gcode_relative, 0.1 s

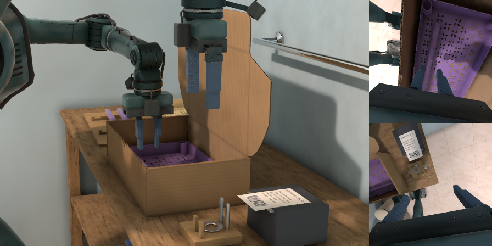R 436 -377 297, 0 0 -100, 0 -100 0, 110. L 422 39 90, 1 0 -100, 100 8 1, 30. Base. Camera 185 -1273 493, 23 94 -26, 97 -24 0

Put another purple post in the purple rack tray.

T2 G91 G1 X-1.1 Y24.5 Z8.7 A0.0 B-0.1 C-0.2 S29.5
